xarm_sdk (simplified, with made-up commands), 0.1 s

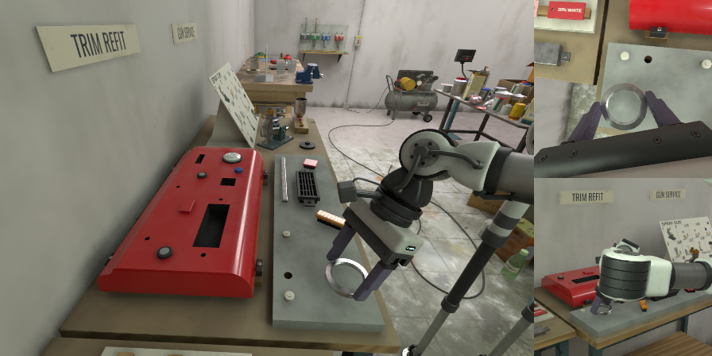R 634 170 918, 37 16 -91, 39 -92 0, 72. Base. Camera 752 481 1275, 6 -86 -51, -100 -8 3
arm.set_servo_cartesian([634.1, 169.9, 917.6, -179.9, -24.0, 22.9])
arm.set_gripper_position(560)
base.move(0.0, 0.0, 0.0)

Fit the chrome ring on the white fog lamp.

arm.set_servo_cartesian([655.1, 139.9, 951.6, -179.9, -24.0, 19.4])
arm.set_gripper_position(483)
